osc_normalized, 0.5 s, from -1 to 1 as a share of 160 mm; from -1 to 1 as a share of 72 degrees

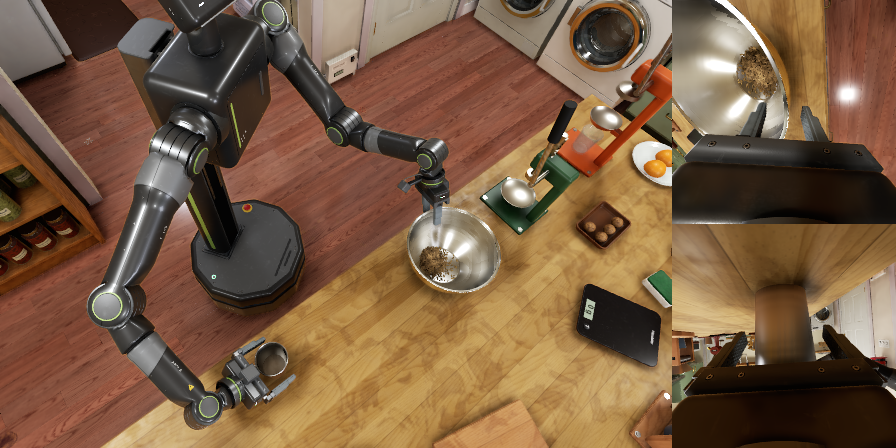R 395 -538 916, 45 75 -48, -86 51 0, 110. L 686 -29 972, 29 -24 -93, -56 74 -37, 50. Camera 540 -701 1984, -9 48 -87, 95 29 6

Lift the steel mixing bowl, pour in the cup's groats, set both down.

[-0.096, -0.160, 0.168, 0.000, 0.000, 0.000, -1.00, -0.080, 0.076, 0.255, -0.010, -0.005, 0.000, 0.10]
